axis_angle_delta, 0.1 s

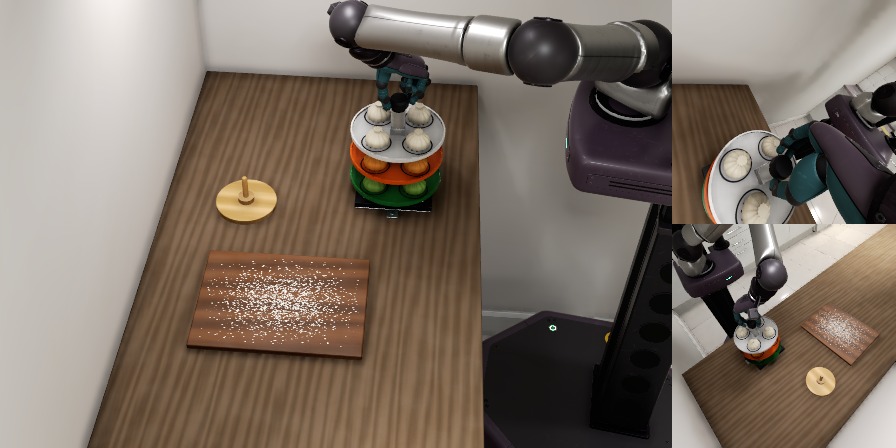R 469 49 214, 0 1 -100, -73 -69 -1, 36, tips 14 20 124, 24 71 126, 6 71 125, -10 41 57, -22 41 51. Base. Camera 234 1464 1309, 17 -69 -71, -97 -24 0

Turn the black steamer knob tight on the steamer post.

position: 0.0 0.0 0.0; rotation: -0.01 -0.01 1.00 31.6; gripper: 3.9; thumb: 0.1 0.0 0.0; index: 0.0 0.3 0.0; middle: 0.0 0.1 0.0; ring: 0.0 -0.1 0.3; little: 0.0 -0.1 0.3
